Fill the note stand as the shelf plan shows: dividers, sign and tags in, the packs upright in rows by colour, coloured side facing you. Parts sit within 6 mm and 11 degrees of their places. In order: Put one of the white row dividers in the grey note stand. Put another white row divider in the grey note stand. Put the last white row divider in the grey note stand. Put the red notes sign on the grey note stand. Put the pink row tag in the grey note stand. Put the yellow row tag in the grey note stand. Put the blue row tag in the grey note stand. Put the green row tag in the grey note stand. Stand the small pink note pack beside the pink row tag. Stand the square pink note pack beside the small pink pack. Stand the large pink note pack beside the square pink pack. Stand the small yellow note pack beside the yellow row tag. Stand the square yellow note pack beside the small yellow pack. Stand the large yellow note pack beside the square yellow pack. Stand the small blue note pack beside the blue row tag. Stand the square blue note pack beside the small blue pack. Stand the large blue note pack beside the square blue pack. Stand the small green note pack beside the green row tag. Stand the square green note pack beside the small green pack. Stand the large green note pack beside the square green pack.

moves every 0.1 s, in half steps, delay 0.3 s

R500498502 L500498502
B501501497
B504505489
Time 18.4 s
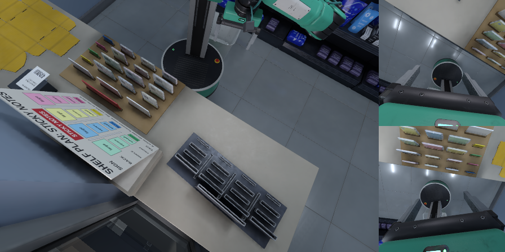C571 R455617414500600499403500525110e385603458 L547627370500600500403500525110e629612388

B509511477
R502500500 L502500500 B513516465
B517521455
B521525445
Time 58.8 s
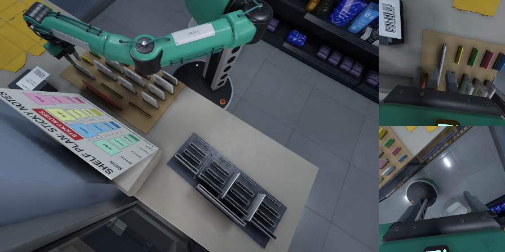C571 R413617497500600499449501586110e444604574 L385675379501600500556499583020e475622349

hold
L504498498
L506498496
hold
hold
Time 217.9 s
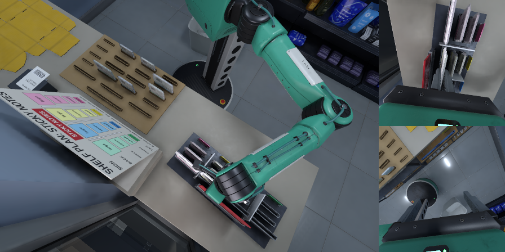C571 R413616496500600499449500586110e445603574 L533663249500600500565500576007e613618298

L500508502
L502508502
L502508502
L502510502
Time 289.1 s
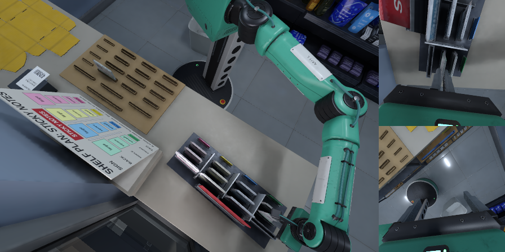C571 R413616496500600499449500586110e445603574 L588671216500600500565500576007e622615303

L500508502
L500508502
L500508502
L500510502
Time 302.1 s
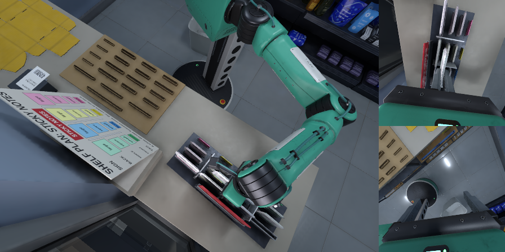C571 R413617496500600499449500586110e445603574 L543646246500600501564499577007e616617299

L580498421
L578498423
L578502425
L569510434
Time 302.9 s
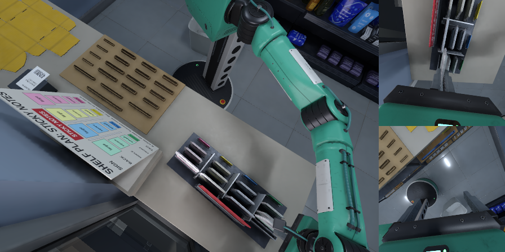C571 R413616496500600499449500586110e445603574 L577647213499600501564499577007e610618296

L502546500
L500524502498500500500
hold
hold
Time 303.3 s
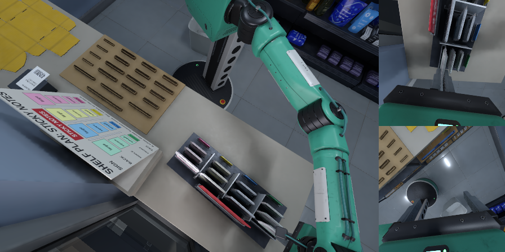C571 R413616496500600499449500586110e445603574 L582658208500600501564499577007e609619296

hold
hold
hold
L498496504
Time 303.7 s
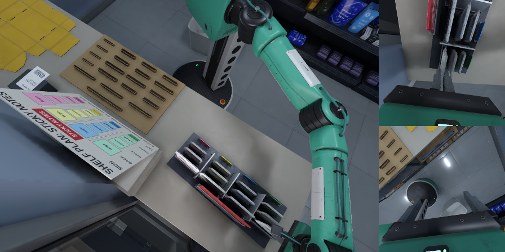C571 R413616496500600499449500586110e445603574 L582662208500600500564500577007e610619296

L496496506
hold
hold
hold
hold
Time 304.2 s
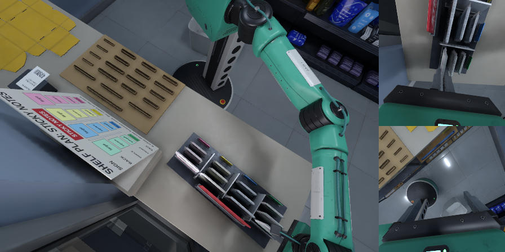C571 R413616496500600499449500586110e445603574 L582662209500600500564500576007e611619297

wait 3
L500502504
L498506504
L500508504
L500508502
L500508502
L500508502
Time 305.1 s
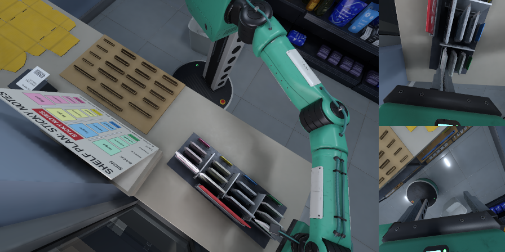C571 R413616496500600499449500586110e445603574 L581663209500600500564500577007e611619297

L502508504
L502508504
L500510502
L500510502
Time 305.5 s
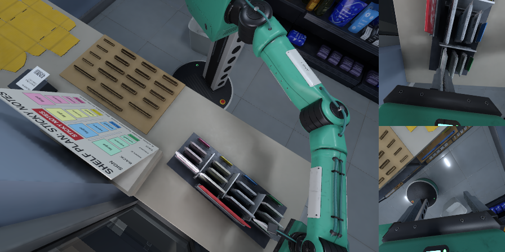C571 R413616496500600499449500586110e445603574 L581665209500600500564500577007e611619297

L500508502
L500506504
L500508504
L502508502
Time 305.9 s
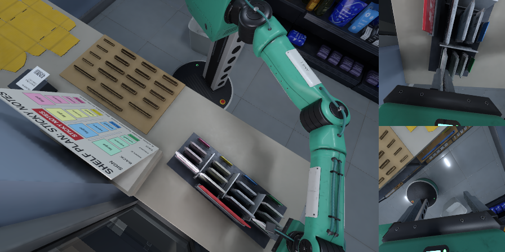C571 R413616496500600499449500586110e445603574 L581668209500600500564500577007e612619297

L502508502
L500508502
L500508504
L500508502
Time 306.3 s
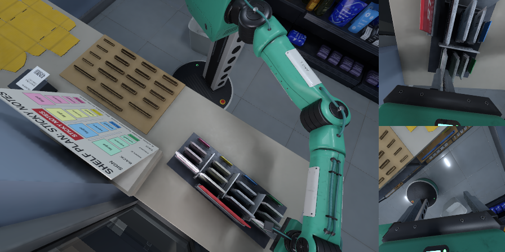C571 R413616496500600499449500586110e445603574 L581670209500600500564500577007e612619297

L502506502
L500496502
hold
hold
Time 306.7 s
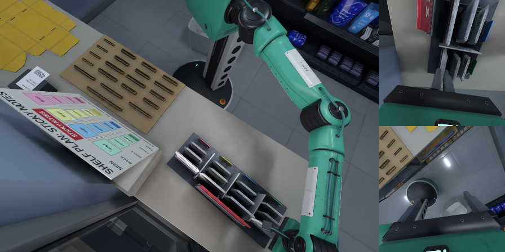C571 R413616496500600499449500586110e445603574 L581672209500600500564500577007e612619297

hold
hold
hold
L502498502500500500514
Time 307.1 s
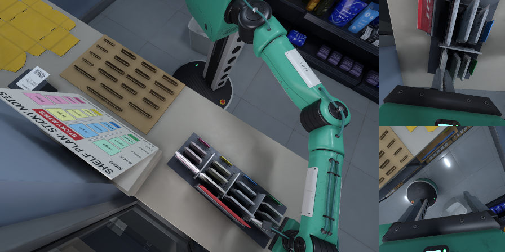C571 R413616496500600499449500586110e445603574 L581672209500600500564500577007e612620297

L502498502500500500509
hold
hold
L500494502
L500482502
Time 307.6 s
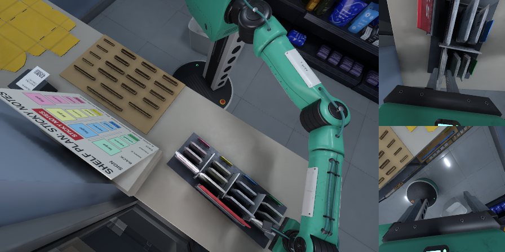C571 R413616496500600499449500586110e445603574 L582672209500600500564500577016e612620297

L500466502
L500446504
L502430506500500500524
L511416517
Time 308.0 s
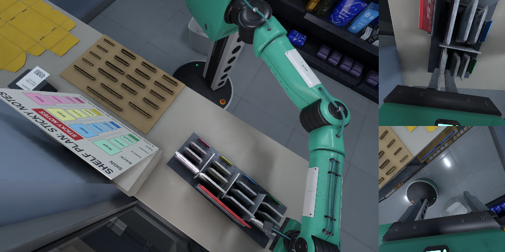C571 R413616496500600499449500586110e445603574 L581670209500600500564500577016e612620297

L523412532
L542418551
L556434568
L565454579
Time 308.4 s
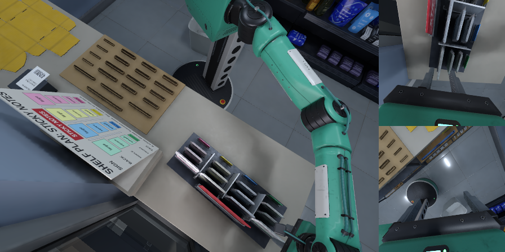C571 R413616496500600499449500586110e445603574 L583655211500600500564500576040e612618297

L567466583e586474567
L565476581e575482564
L558480576e568476567
L545486559e551466558
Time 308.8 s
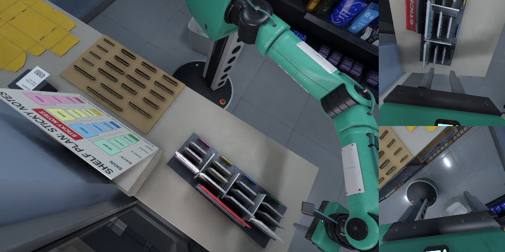C571 R413616496500600499449500586110e445603574 L595643225500600500564500577040e627613306

L531490542
L516494521
hold
L502498502
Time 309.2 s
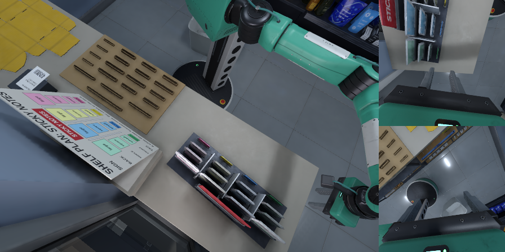C571 R413616496500600499449500586110e445603574 L606639238500600500564500577040e641607320

hold
L502498504
hold
hold
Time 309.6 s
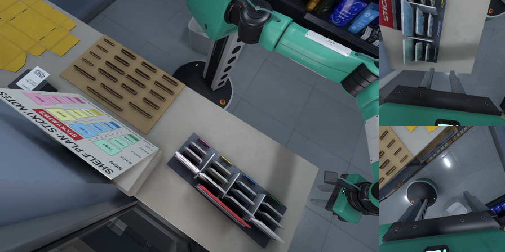C571 R413616496500600499449500586110e444603574 L607639240500600500564500577040e643606323

L500498502
hold
hold
hold
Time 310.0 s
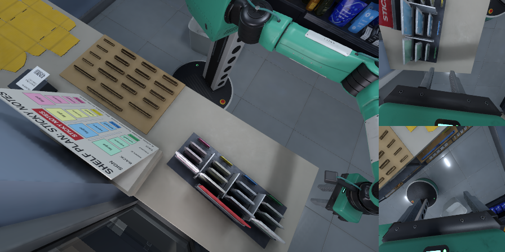C571 R413616496500600499449500586110e444603574 L607639240500600500564500577040e643606323

hold
hold
hold
hold
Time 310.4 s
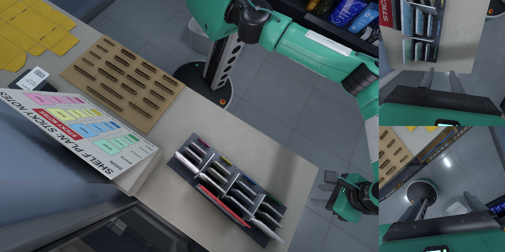C571 R413616496500600499449500586110e445603574 L607639240500600500564500577040e643606323

done
